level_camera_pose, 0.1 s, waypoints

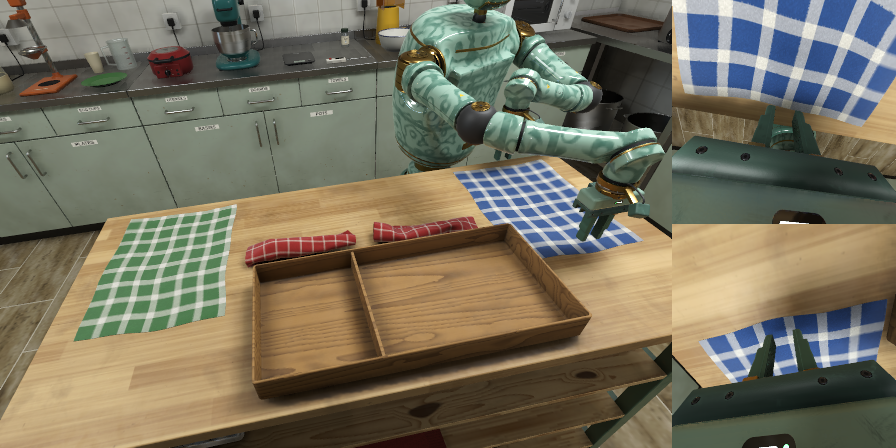R 546 561 608, 1 100 1, -99 1 -16, 26. L 485 559 981, -1 100 1, -99 -1 -15, 25. Base. Camera 606, -4 63 77, 100 6 0
R636640402501600501401501484026 L621640495499600501401499485025 B500500500

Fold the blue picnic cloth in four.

R636646401501600501401501484026 L623646494499600500401499484025
